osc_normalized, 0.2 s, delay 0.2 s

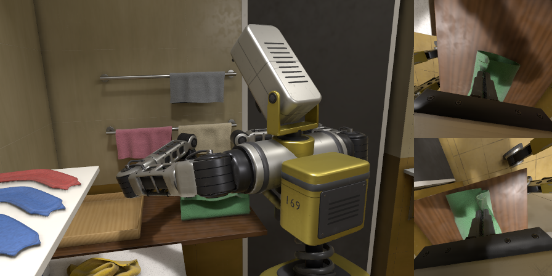R 412 -67 104, 1 -1 -100, -95 30 -1, 4. L 469 125 105, 1 0 -100, 96 -30 1, 4. Base. Camera -528 501 571, 89 -41 -23, -42 -91 -3

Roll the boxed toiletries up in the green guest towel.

[0.104, -0.034, -0.013, -0.005, -0.021, 0.000, 1.00, 0.096, -0.034, -0.010, -0.007, -0.020, -0.001, 0.89, 0.000, 0.000, 0.000]
